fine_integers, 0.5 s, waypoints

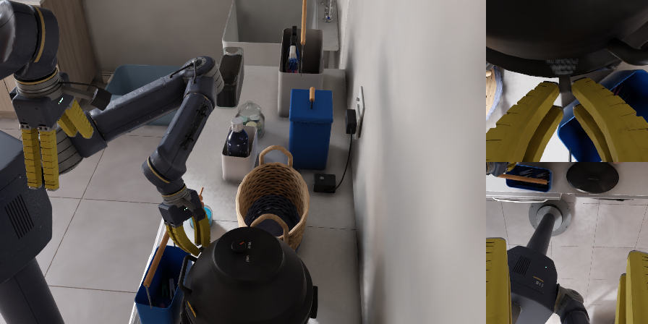R 447 0 689, 0 0 -100, 39 -92 0, 110. L 500 252 232, 39 -7 -92, -18 -98 0, 11. Camera 1090 -393 1282, -43 62 -66, 83 55 -2
44666,11,68922,-30784,-6244,3,11011,50037,25167,23182,30253,-2742,6278,1092

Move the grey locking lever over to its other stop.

44661,14,68923,-30785,-6244,2,11014,49910,25191,23370,30242,-2759,6325,3694
